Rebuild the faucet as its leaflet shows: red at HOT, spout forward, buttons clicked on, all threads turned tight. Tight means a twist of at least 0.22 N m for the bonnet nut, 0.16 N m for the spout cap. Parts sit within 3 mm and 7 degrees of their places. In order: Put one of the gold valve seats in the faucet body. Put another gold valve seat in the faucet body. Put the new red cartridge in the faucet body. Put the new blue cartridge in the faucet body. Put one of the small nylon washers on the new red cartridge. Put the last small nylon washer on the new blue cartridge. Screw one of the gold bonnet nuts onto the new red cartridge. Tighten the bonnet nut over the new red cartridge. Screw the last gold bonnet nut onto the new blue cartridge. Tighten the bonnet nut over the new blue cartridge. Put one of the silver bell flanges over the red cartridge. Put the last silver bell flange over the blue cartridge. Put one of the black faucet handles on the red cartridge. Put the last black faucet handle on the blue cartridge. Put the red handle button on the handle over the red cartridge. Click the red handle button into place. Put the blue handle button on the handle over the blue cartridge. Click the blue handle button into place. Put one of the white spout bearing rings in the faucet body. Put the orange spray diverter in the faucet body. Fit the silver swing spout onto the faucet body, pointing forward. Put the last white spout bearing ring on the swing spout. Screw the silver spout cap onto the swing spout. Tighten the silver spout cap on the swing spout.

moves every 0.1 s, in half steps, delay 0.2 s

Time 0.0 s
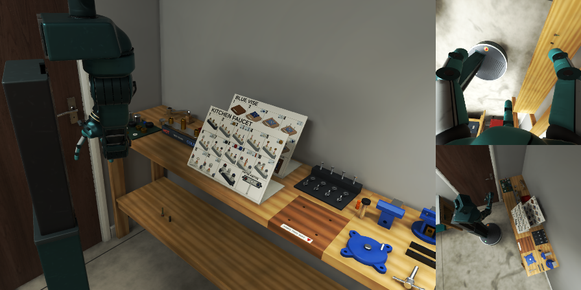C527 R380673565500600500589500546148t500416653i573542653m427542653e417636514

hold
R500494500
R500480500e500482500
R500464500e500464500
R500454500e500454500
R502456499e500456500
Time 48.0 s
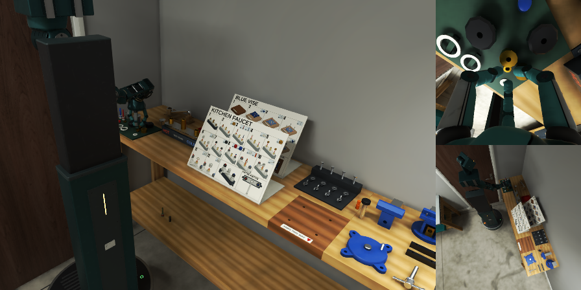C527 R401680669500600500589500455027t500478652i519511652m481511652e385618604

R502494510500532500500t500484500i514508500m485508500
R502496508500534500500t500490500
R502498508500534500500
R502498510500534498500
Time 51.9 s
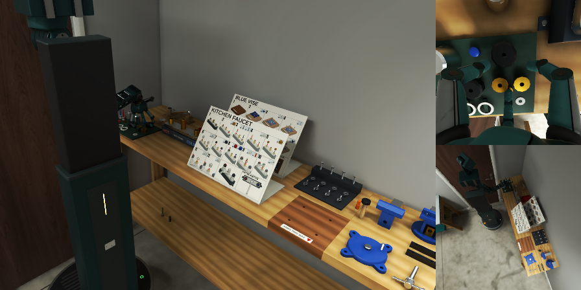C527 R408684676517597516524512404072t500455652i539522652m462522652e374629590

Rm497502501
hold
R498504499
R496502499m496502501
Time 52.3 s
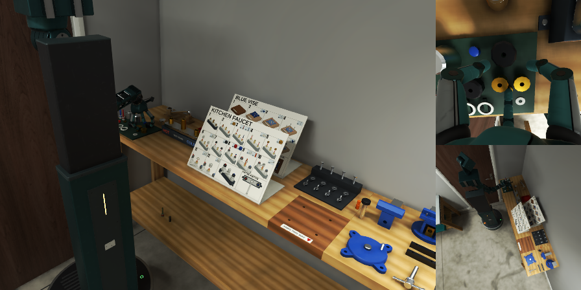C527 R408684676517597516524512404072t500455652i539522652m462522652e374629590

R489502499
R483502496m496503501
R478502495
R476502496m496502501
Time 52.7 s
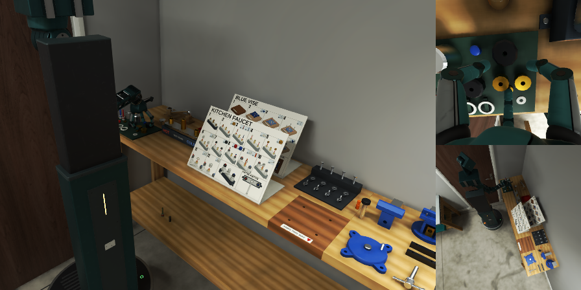C527 R407684676517597516524512404073t500455652i539522652m462522652e373630589

R476504496
R478504495
R481504497
R485504498m497502501
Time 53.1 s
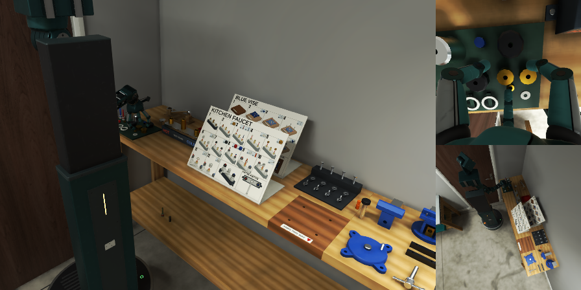C527 R402684675517597517524512404074t500455652i539522652m461523652e371631588

R489498497
R493492498
R498488499
R500486500m501499499
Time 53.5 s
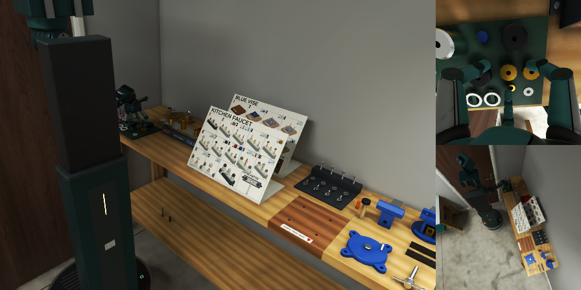C527 R400683674517597516524512404076t500455652i539522652m458524653e370631587

Rm502499499
Rm502499499
hold
hold
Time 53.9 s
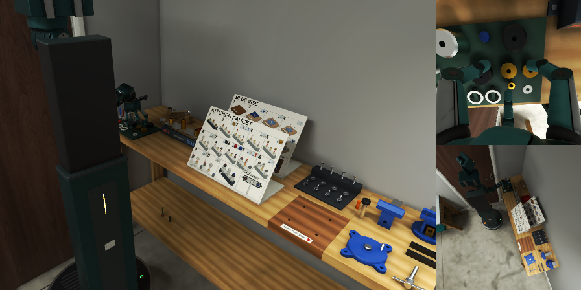C527 R400681674517597516524512404074t500455652i539522652m460523652e370631587

R500494500493500506500
R500490500487500514500m501500500
R502486501483500521500
R499488496479500522500t500503500i498499500m502499500
R490488486484502517500t500508500i493496500m507496500
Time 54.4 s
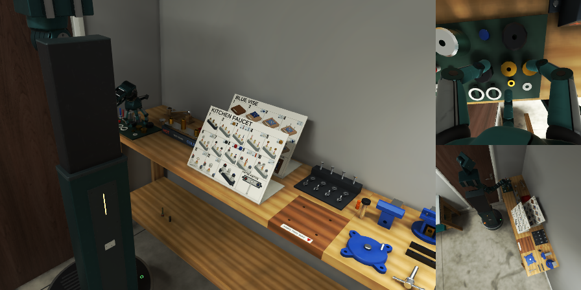C527 R400680674509599509523506403074t500455652i539522652m460523652e373629592

R480494472490506511500t500512500i490494500m510494500
R477508467495508505500t500512500i490494500m510494500
R478520471499508502500t500512500i490494500m510494500
R485528483t500512500i490494500m510494500
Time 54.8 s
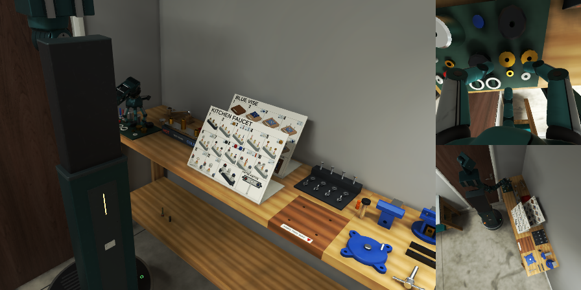C527 R397679669500600500519500402054t500466652i530518652m469518652e373628592

R495528495t500511500i490494500m510494500
R500518500t500505500i496498500m509495500
Rt500504500i496498500m505497500
Rt500502499i498499499m502499499
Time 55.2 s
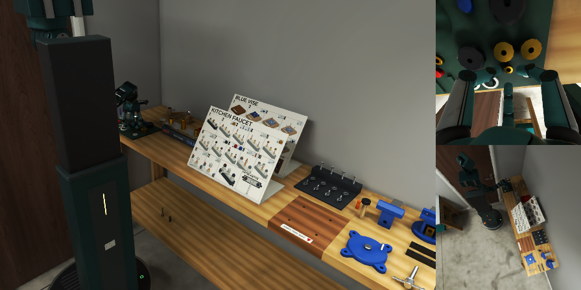C527 R395684667500600500517500402028t500479653i520512652m480512653e372630589

R500500498t500508497i491495496m507496496
Rt500501500i499499500m502499500
R500500500t500505498i493496497m508495497
Rt500497502i503502502m497501502
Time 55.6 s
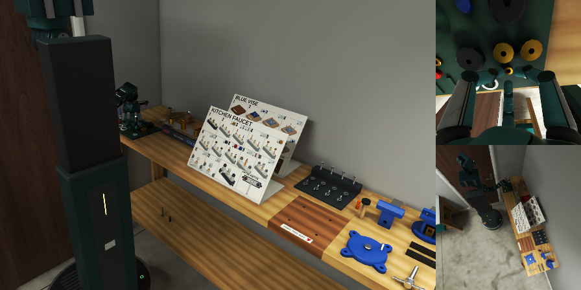C527 R395684667500600500518500402017t500484651i515509650m485508650e372630589

Ri502501501
Ri503502502
R500502500
R500510500t500499500
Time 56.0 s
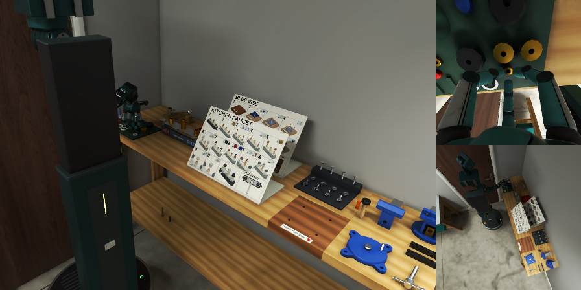C527 R395684667500600500518500402021t500481653i516510652m484509652e372630589

R500520502
R500522502
R500518502
R500510502
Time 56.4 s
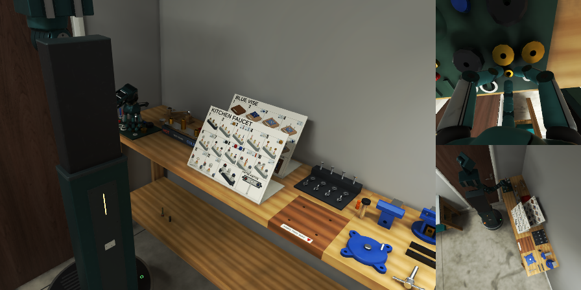C527 R395688667500600500517500402022t500480653i517510652m483510652e372630590

R500504500
hold
hold
Rt500504500i496498500m504498500
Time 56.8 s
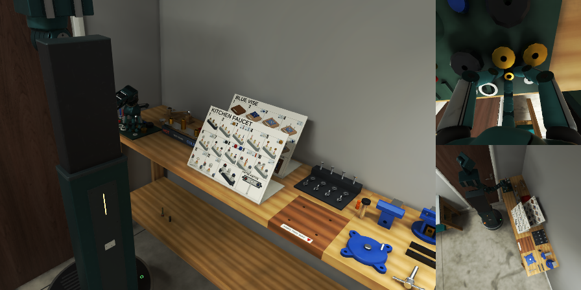C527 R395689668500600500518500402022t500481652i517510652m483510652e372630590

hold
Rt500505500
Rt500505500i496498500m504498500
Rt500501500i499499500m501499500
Rt500503498i495497497m505497497
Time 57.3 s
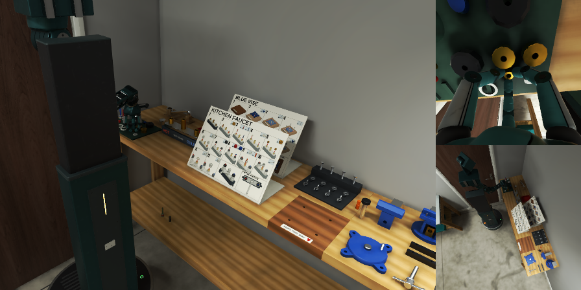C527 R395688668500600500518500402015t500485653i514508653m486508653e372630590

Rt500504497i493496496m507496496
hold
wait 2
R500496498
R500488498
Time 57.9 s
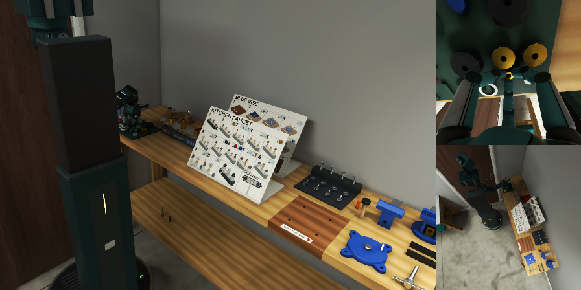C527 R395689668500600500518500402013t500486652i513508652m487508652e372630590

R500484500
R500484500
Rt500501500
R500496500t500497502i504502503m496502503
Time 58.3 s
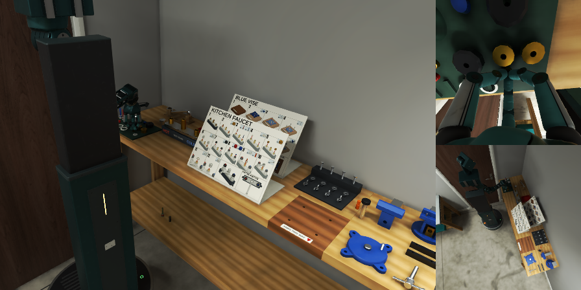C527 R395686668500600500518500402003t500489650i508505649m492504649e372630590

Rt500500502i501501503m499501503
Rt500501502
Rt500503501i498499501m502499501
Rt500504500i496498500m504498500
R500498500t500505500i496498500m504498500
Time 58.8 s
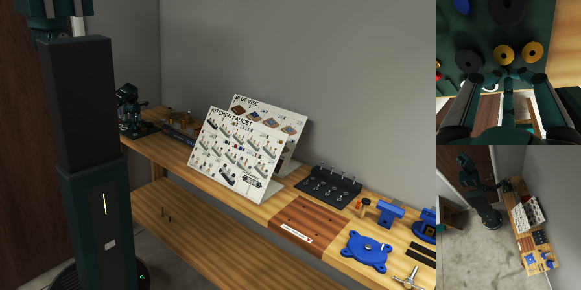C527 R395685668500600500518500402005t500490653i509505652m491505652e372630590

R500488500t500505500i496498500m504497500
R500484500t500503499i496498498m504498498
Rt500505498i494496497m506496497
Rt500506497i493496496m507496496
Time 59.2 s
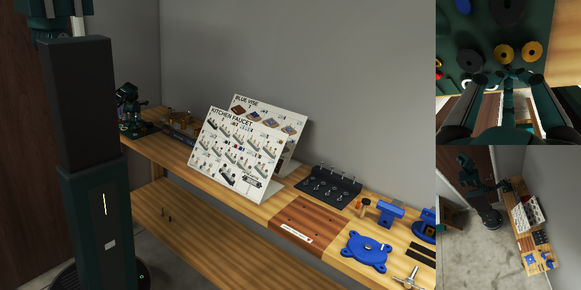C527 R395683668500600500517500402000t500492654i507504653m493504654e372630590

Ri494496497
R500492500t500503498i496498498m504498498
R500482500t500497499i501501499m499501499
R496468499t500493499i506503499m494503499
R489458499t500492499i506504499m494504499
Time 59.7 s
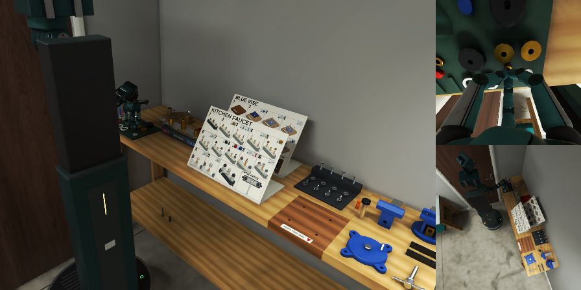C527 R395682668500600500518500402000t500492653i507504653m493504653e372630590

R479454499
R469456500
R469466500
R475478498
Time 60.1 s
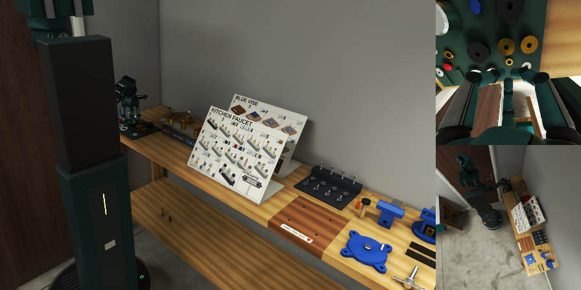C527 R392673667500600500518500402013t500484652i513507652m487507652e371630590

R487490499
hold
R500500500
hold
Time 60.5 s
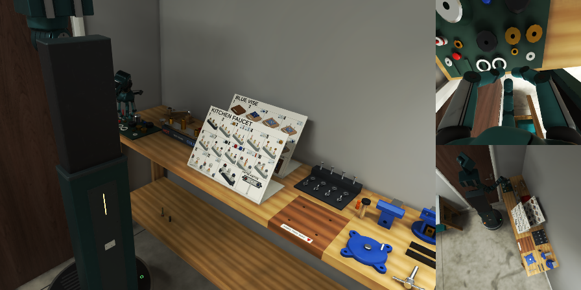C527 R388669667500600500518500402015t500484652i513508652m487508652e369630590

hold
Rt500494503i506504503m494504503
Rt500473507i524514507m476514507
Rt500450505i544525505m456525505
Rt500445499i551529498m449529498
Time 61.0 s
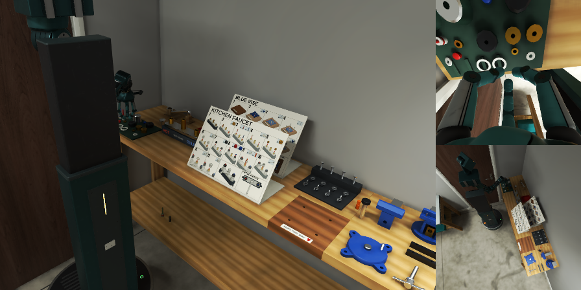C527 R388670667500600500518500402031t500476656i520512655m480512655e369630590

Rt500457494i539523494m461523494
Rt500477494
hold
hold
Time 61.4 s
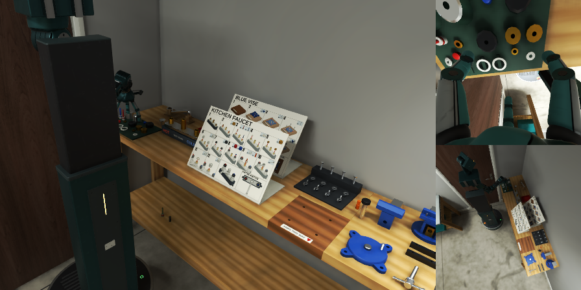C527 R388670667500600500518500402146t500418654i570541654m430541654e369630590

hold
hold
R492492500500492500500t500504500i499499499m501499499
R482484501500484500500t500511500i494496499m506496499
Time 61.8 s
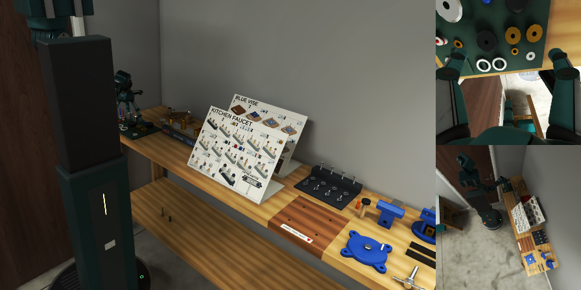C527 R388670667500600500518500402148t500415652i573542653m427542653e369630590

R471476499500474500500t500512500i490494500m510494500
R465472499500468500500t500510500i490494500m510494500
R461468500500464500500t500507500i490494500m510494500
R459468500500464500500t500505500i490494500m510495500
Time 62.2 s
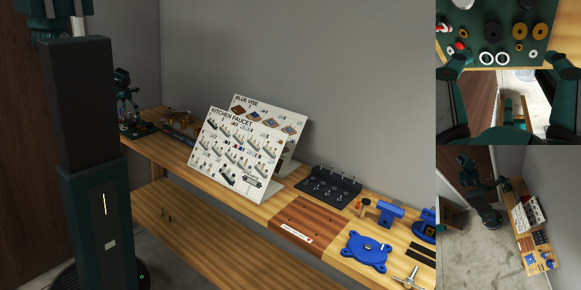C527 R382665667500600500534500406129t500428653i564537653m437537653e369629591

R461466500500464500500t500504500i490494500m510494500
R463468499500466500500t500505500i490494500m510494500
R469474500500470500500t500507500i490494500m510494500
R477482500499478502500t500508500i490494500m510494500
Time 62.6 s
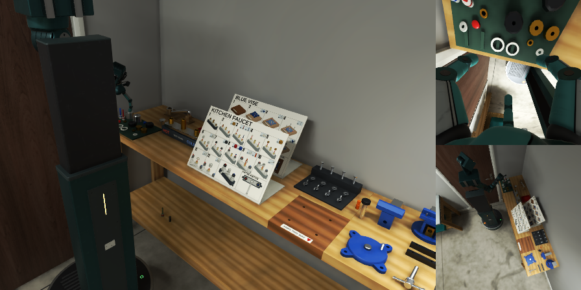C527 R374658667501600501557500418107t500434653i552530653m448530653e368628594

R487490499499488502500t500509500i490494500m510494500
Rt500509499i490494495m510494495
Rt500509500i490494491m510494491
Rt500508500i490494487m510494487
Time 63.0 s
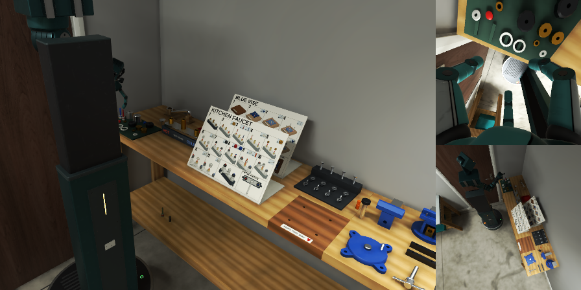C527 R371656667500600500566500425081t500445653i539523652m460523652e368627596

Rt500511497i490494488m510494488
Rt500512492i490494492m510494492
Rt500512488i491495496m509495496
Rt500512487
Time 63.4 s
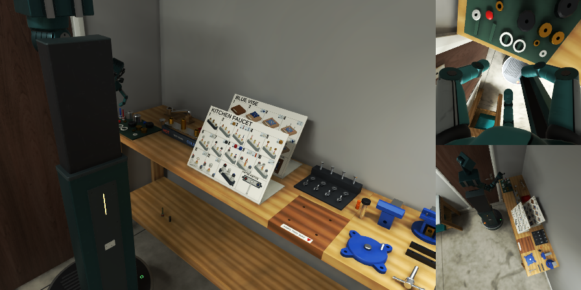C527 R371656667500600500566500425052t500458649i526515638m474515638e368627596

Rt500511491 B501500498
Rt500508495 B503500490
R498500500t500506499 B506500478
Rt500505500 B509500465
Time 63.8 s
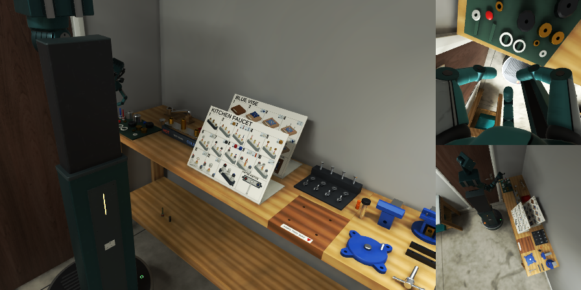C527 R372656667500600500565500424034t500472637i521512636m479512636e368627597

R501500502t500499501i492495496m508495496 B513499454
Rt500502500i500500501m501500500 B516499444
Ri501501501 B518499437
B520499431
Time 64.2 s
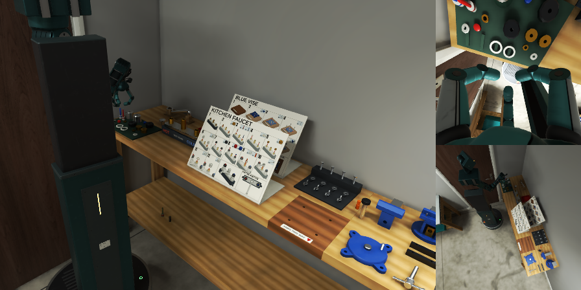C527 R385655670500600500555500416026t500474637i517510634m484510634e372627600

R502500499 B522499425
B523498420
B523498419
B523498421
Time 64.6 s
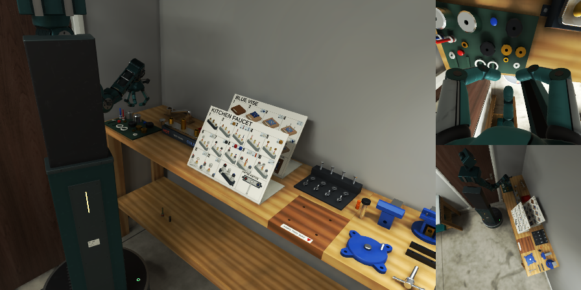C527 R406655671500600500535500406029t500477637i520512636m481511636e379627606

B522498425
B520498429
B518499435
B516499444
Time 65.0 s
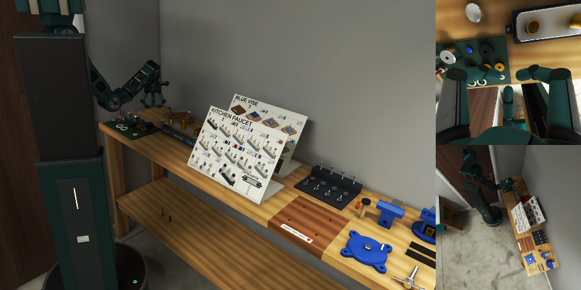C527 R429656667500600500513500401030t500477637i520512636m480511636e387627610

B514499453
B511499463
R497500500 B507499474
R497500501 B503500487
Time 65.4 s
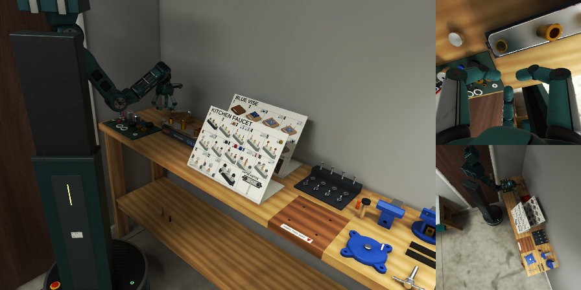C527 R443656662500600500499500400030t500477637i520512636m480511636e393627611

R497500501
R498498499
hold
hold
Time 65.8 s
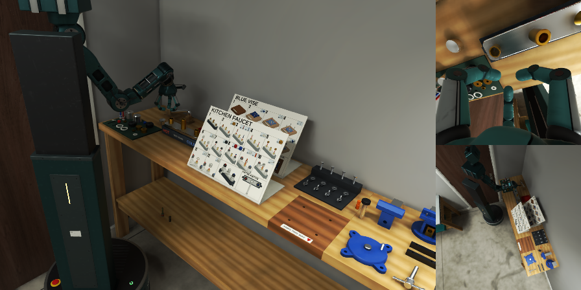C527 R444656661500600500497500400030t500477637i520512636m480511636e394627611

hold
R496494502
R489488502t500499500m499501500
R473496504
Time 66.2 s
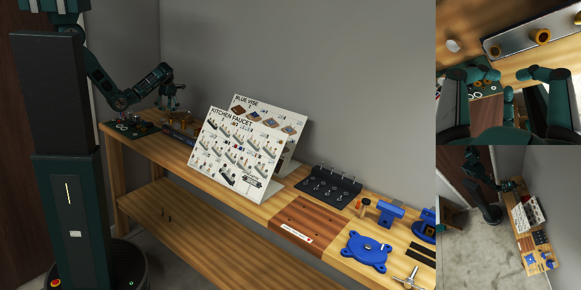C527 R444655661500600500497500400030t500477637i520512636m480511636e394627611

R457512508500502500500
R435528513
R420536518498504499500
R411542517
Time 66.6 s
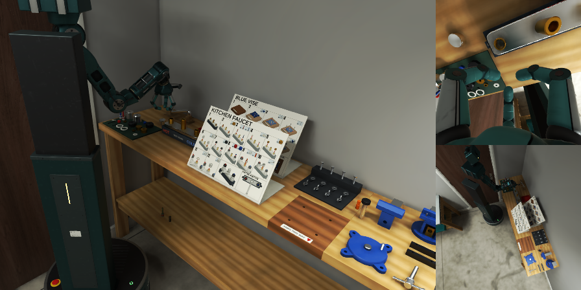C527 R436657663500600500496500400031t500476637i520512636m479512636e388630610

R410544514500502500500
R413548510
R412550508
R414550504
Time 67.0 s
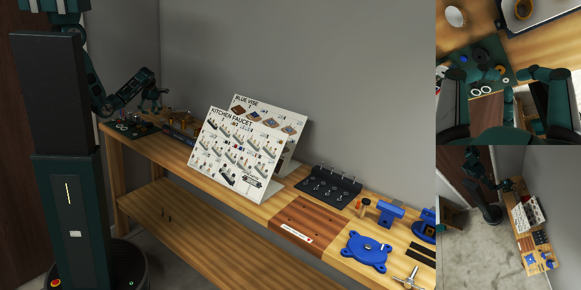C527 R417666666500600500494500400031t500476637i520512636m479512636e374635605

R417550504
R425548502502498501500
R441546500
R465540499
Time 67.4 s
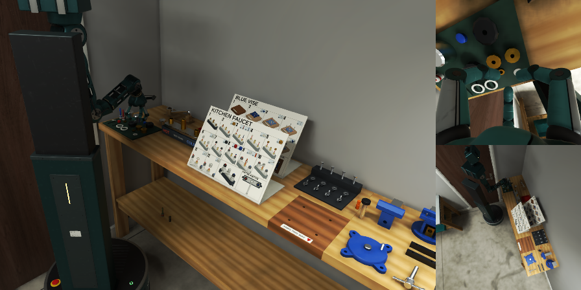C527 R399677667500600500494500400031t500476637i520512636m479512636e363638596

R484530499
R496516500
R500506500
hold
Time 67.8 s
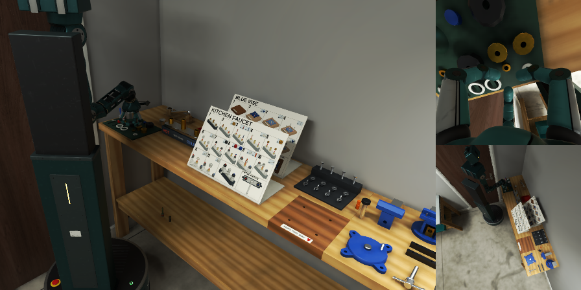C527 R395683666500600500495500400031t500476637i520512636m479512636e361638593

hold
hold
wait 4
R494504498500506500500t500503500i498499500m502499500
R490512494500512500500t500503499i497498499m502499499
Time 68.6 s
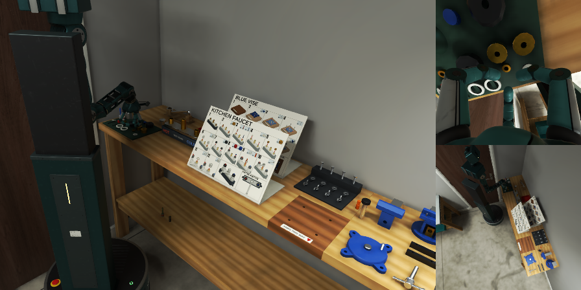C527 R395684666500600500495500400031t500476637i520512636m479512636e361638593

R490522494498510499500t500508496i490494494m510494495
R495528497498506499500t500501499i499499499m501499499
R500526500t500506497i493496496m508496496
R505518503t500498502i504502503m497502503
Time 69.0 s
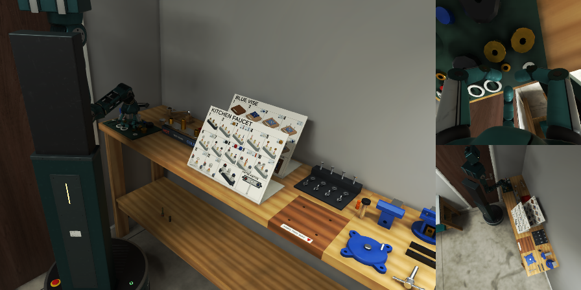C527 R393687666500600500489500401019t500481634i515508634m484509634e359638591

R509510508
R510504511
R510502511
R508504510
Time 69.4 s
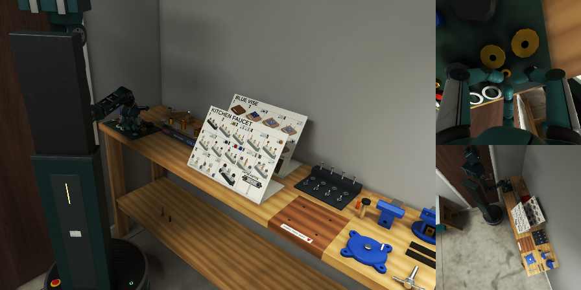C527 R394690667500600499488500401022t500480636i516509635m483510636e360638592

R504506505
R502508501
hold
hold
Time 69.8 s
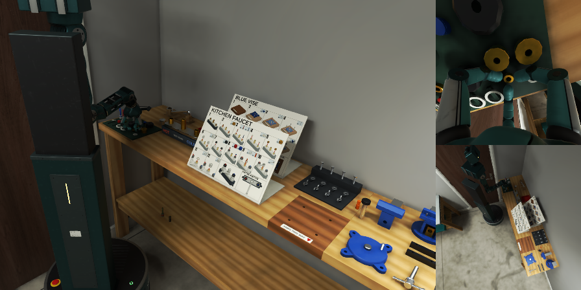C527 R395691668500600500488500401024t500480636i517510636m482510636e361638593

hold
Rt500505500i496498500m504498500
hold
Rt500505500m504498500
Rt500504500i496498500m504498500
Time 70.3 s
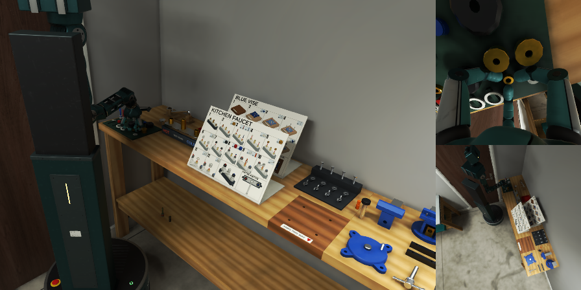C527 R395692668500600500488500401020t500482636i516509636m484509636e361638593

Rt500503500i496498500m504498500
Rt500501500i496498500m504498500
R500502500t500500499i498499498m502499498
Rt500502497i496498496m505497496
